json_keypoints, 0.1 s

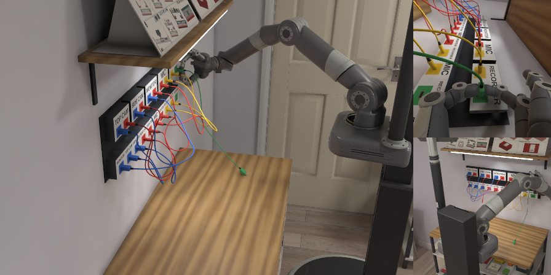R 813 20 1227, 39 92 7, -2 -7 100, 5, tips 0 -17 156, 30 95 176, 0 11 160, -30 94 176. Base. Camera -7 1846 1852, 32 -85 -42, -93 -36 1
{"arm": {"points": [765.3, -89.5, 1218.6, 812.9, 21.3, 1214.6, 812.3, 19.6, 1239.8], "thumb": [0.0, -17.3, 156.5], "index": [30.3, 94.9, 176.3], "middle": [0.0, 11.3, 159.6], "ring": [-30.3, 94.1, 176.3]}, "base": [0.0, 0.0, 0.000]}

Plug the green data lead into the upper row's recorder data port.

{"arm": {"points": [772.7, -86.7, 1219.4, 820.3, 23.9, 1218.1, 819.9, 22.6, 1238.1], "thumb": [0.0, 0.6, 145.6], "index": [30.3, 94.8, 176.3], "middle": [0.0, -17.8, 138.7], "ring": [-30.3, 94.3, 176.2]}, "base": [0.1, 0.0, 0.000]}
